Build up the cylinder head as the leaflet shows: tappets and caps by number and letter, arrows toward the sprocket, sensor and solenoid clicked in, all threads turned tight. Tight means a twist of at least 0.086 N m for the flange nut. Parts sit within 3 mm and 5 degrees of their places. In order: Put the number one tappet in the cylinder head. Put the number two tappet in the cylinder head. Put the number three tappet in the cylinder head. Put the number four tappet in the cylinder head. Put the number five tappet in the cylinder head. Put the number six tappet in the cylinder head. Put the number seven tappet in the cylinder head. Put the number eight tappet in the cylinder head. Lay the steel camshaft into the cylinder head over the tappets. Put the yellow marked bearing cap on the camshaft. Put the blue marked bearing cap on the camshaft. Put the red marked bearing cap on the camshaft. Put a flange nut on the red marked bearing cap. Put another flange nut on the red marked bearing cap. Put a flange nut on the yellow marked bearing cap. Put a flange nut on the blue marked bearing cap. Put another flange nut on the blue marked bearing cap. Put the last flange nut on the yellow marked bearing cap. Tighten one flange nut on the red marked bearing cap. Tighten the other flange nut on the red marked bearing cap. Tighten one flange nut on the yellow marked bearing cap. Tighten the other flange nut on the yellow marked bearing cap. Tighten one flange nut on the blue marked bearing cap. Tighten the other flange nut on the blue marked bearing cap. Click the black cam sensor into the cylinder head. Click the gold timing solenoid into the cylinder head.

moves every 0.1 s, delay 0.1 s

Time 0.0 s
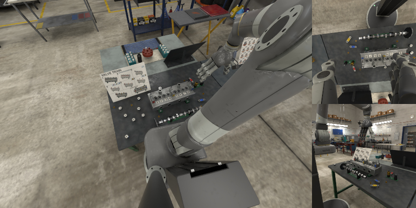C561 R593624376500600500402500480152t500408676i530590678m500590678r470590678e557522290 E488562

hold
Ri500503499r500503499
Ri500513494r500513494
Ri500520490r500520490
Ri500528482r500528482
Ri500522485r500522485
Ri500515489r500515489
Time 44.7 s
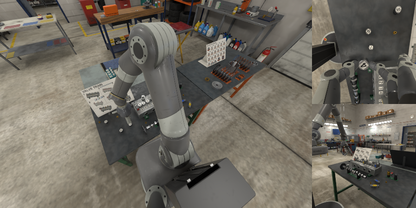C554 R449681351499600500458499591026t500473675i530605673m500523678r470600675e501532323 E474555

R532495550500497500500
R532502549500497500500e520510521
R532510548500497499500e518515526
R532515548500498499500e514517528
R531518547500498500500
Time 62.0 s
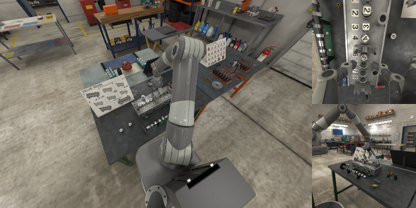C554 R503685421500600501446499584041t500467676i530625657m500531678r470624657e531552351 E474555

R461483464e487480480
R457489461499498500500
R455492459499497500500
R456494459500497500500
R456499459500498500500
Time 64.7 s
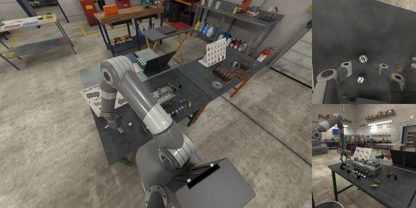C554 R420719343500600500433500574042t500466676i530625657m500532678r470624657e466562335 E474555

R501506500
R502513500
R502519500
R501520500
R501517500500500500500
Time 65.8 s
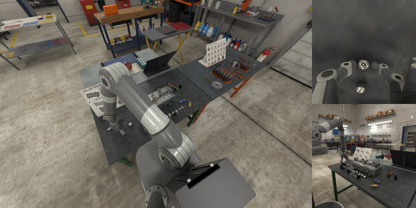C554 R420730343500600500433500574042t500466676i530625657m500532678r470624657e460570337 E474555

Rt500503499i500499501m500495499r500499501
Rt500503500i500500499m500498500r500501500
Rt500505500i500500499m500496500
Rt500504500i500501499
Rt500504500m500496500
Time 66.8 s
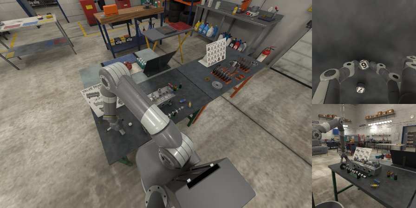C554 R420730343500600500433500574027t500474675i530617664m500524677r470617663e460570337 E474555

Ri500495504m500486496r500494504
Ri500498502r500498502
hold
R500498500
R500492500i500498501r500499500
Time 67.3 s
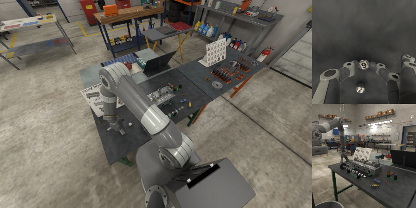C554 R420730343500600500433500574027t500474675i530608670m500524678r470608670e460570337 E474555

R502484501i500496502r500497502
R507471506500499500500r500495503e522479504
R513459511i500496502r500495503
R519453518500498500500i500495503r500498501
R524452521499497499500i500495503r500498501
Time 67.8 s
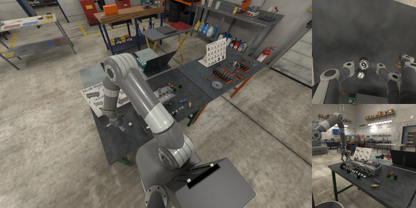C554 R424715346499600501432499573027t500474675i530604672m500524678r470603673e469561337 E474555

R526453523499497499500
R527454525499497500500
R529456527499497500500r500498501
R533461530499497499500
R536467533500497499500
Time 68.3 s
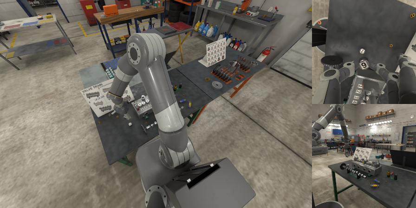C554 R439689360499600500427499569027t500474675i530599675m500524678r470602674e494543336 E474555

R538473536500497499500
R540480538499496499500r500498501
R542486539499497499500
R543492540500497500500e529502508
R543497540500497500500
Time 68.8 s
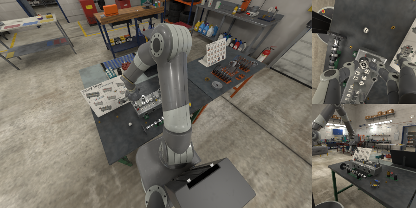C554 R461677381500600500423500564027t500474675i530599675m500524678r470600675e512538335 E474555

R544499540500497500500
R543500540500497499500
R543500540500498499500
R544500539500498500500
R544500540501497500500
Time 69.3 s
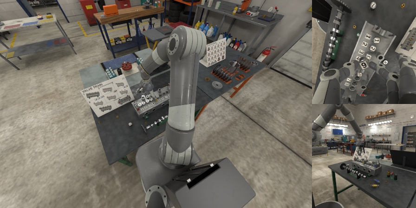C554 R485677403500600499419500559027t500474675i530599675m500524678r470599675e526542341 E474555

R543500540501497499500
R542501539500497499500e521517515
R540505537500498500500e521520516
R533516530501498500500e515522517
R523528521
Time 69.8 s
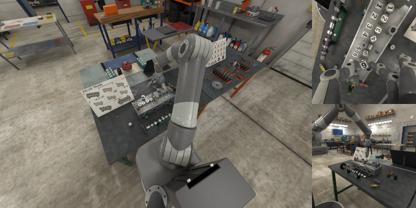C554 R509679424500600499416500555027t500474675i530599675m500524678r470599675e537551349 E474555

R511535511
R503536503
R500528500
R498516499
R499506499
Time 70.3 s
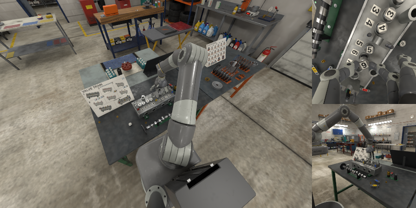C554 R513696428500600500416500554027t500474675i530599675m500524678r470599675e540562358 E474555

R500502499
hold
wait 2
R500504500
R500508500
R500509500
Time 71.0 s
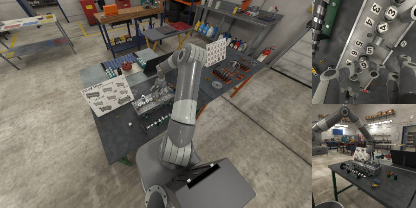C554 R513697428500600500416500554027t500474675i530599675m500524678r470599675e540563359 E474555

R500508500
R500509500
R500509500
R500506500
hold
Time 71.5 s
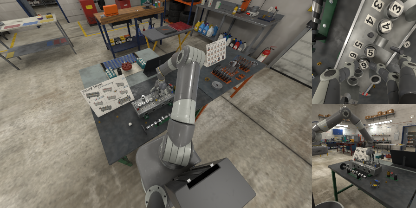C554 R513703428500600500416500554027t500474675i530599675m500524678r470599675e540566361 E474555

hold
Rt500507498m500489496r500499500
Rt500502499m500496499
Rt500499500m500501500r500501500
Rt500498500m500502500r500501500
Rt500497500m500503500
Rt500496500m500504500
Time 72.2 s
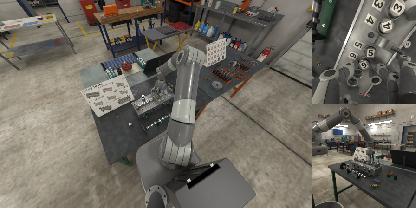C554 R513703428500600500416500554030t500472675i530599675m500526678r470600675e540567361 E474555

Rt500495500i500512492m500505500r500512493
Ri500519488r500514491
Ri500519487r500513492
Ri500514490r500509493
R500499500r500511492
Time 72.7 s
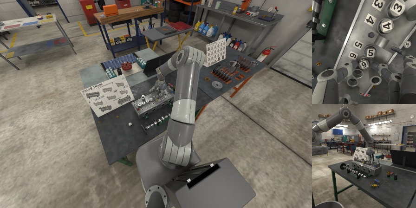C554 R513703428500600500416500554040t500467675i530616664m500531678r470612668e540567361 E474555

R500495500i500508493r500510492
R500491499i500505496r500508493
R500489499i500504496
R499489500
R499493500
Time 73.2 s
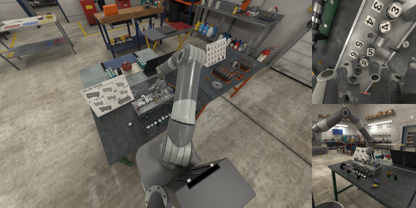C554 R513700428500600500416500554041t500467675i530623658m500531678r470624658e540564359 E474555

R500498500
hold
hold
R500492500
R500482500
R498468498
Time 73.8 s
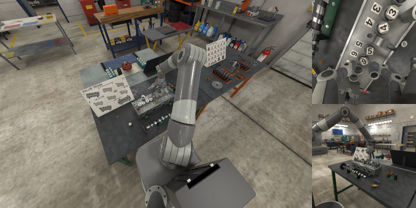C554 R513697428500600500416500554041t500467675i530624657m500531678r470625657e540563358 E474555

R494460493t500499500
R483465484500502500500e496476482
R472476475499503500500
R465487467499504500500
R459495462499505500500
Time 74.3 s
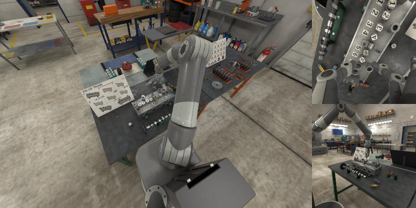C554 R506680422500600500417500556042t500466675i530625657m500531678r470625657e537551349 E474555

R457498460500506500500
R457498460500505500500
R458498460499505500500
R458498460499505500500
R458500459499505500500
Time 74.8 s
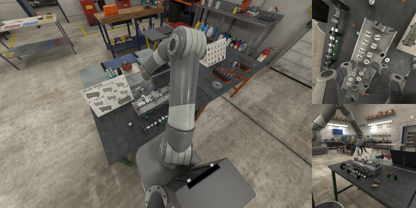C554 R483678400500600501424500564042t500466675i530625657m500531678r470625657e525541341 E474555

R458502460500505500500e479494490
R458506461500505500500
R459512461499506501500
R460519462499506501500
R462526464500505500500
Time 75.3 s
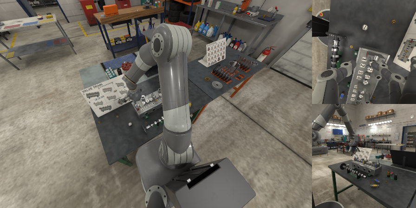C554 R459680378500600500431500572042t500466675i530625657m500531678r470625657e511538336 E474555

R465532468500505500500
R468537470500505501500
R475543477500504501500
R483548484
R492546492500501501500
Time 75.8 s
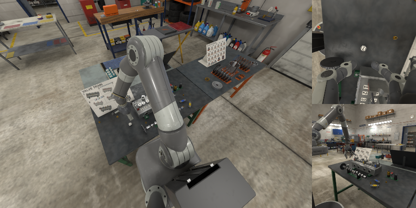C554 R441700361501600500439501579042t500466675i530625657m500531678r470625657e490548339 E474555

R498539498
R501527500501500501500
R501516501
R500507500
hold
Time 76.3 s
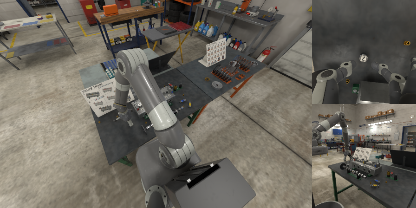C554 R439718358500600500439500579042t500466675i530625657m500531678r470625657e478560344 E474555

hold
hold
hold
R501506500
R501514500
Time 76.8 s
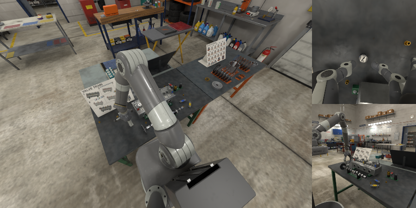C554 R439719358500600500439500579042t500466675i530625657m500531678r470625657e478560344 E474555

R501519499
R501520500
R501516500e493513505
R500511500
R501506500
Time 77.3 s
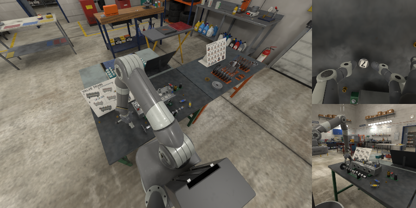C554 R440729358500600500439500579042t500466675i530625657m500531678r470625657e474567346 E474555

R500502500
hold
Rt500503500m500496500
Rt500510500m500495500
hold
Rt500504500m500495500
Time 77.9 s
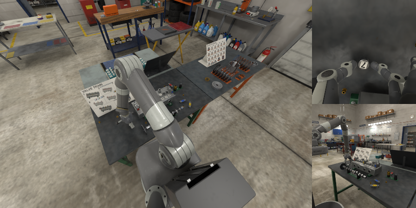C554 R440730358500600500439500579037t500469675i530625657m500528678r470625657e473568346 E474555

Rt500504500m500495500
Rt500501500m500497499
Rt500505498i500496504m500493497r500496504
Rt500509497i500493506m500487495r500493506
Ri500493506m500486496r500493506
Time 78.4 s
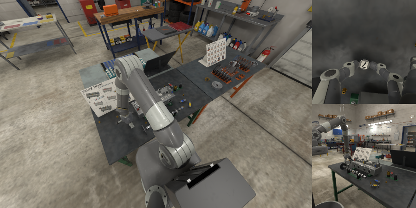C554 R440730358500600500439500579028t500474676i530623658m500525678r470623658e473568346 E474555

Rt500509497i500492506r500492506
Ri500492506r500492506
Ri500492506m500487496r500492506
Ri500492505r500492505
R500498500i500492505r500492505
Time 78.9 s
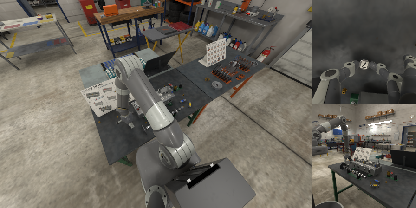C554 R440730358500600500439500579027t500475675i530611668m500525678r470611668e473568346 E474555

R500491500i500492505r500492505
R500482500i500492505r500492505
R500465500
R500450500
R501442500
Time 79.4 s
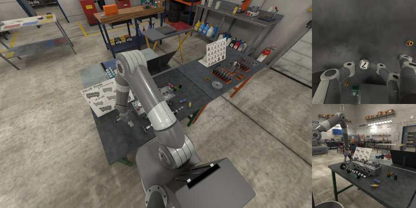C554 R440718358500600500439499579027t500475675i530600674m500525678r470600674e477561344 E474555

R501439500
R502440502
R506443506499501499500
R518456516499503499500e534478488
R530470527499505500500
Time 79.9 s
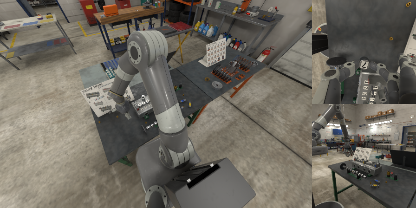C554 R442686360500600501440499580027t500475675i530600675m500525678r470600675e495541333 E474555

R539482537499507500500
R544488542499508500500
R545491542499508499500
R546492542500508499500
R546492542500508500500
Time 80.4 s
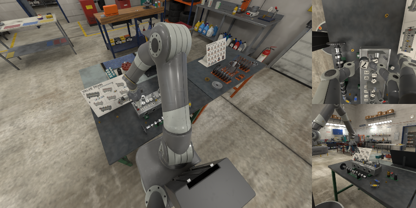C554 R464677381500600500451500587027t500475675i530600675m500525678r470600675e511536333 E474555

R546492541500508500500
R546492542500507499500
R545494542500507499500e522508511
R545499542501508500500
R546505542501509500500
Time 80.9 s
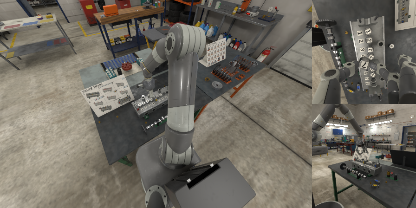C554 R490674404500600500465500594027t500475675i530600675m500525678r470600675e524539338 E474555

R545512541500509500500
R543519539500508500500
R541527538501508499500
R538531535501508499500
R530531529501506500500
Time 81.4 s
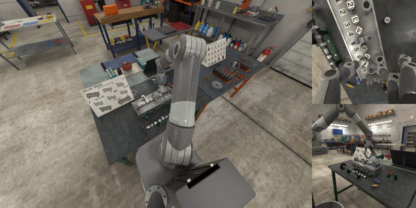C554 R514684426500600499481501598027t500475675i530600675m500525678r470600675e532551351 E474555

R523529522501505500500
R514522512
R505515505
R500507501
R499502500501501500500
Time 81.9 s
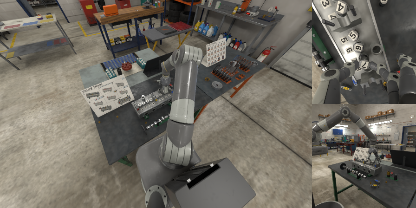C554 R523696435500600499486501599027t500475675i530600675m500525678r470600675e537564360 E474555

hold
R500500500501500500500
hold
hold
hold
R500503499
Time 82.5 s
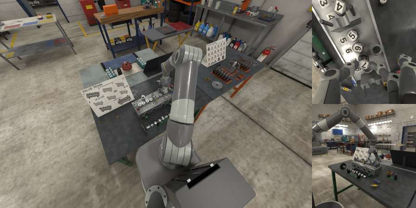C554 R523697435500600500487500599027t500475675i530600675m500525678r470600675e536564360 E474555

R500507498
R500509498
R500509499e503506503
R500509499e503507504
R500509500
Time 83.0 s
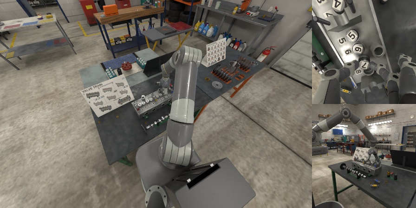C554 R523700434500600500487500599027t500475675i530600675m500525678r470600675e537566361 E474555

R499506500
hold
hold
hold
R500500500t500506499m500490497
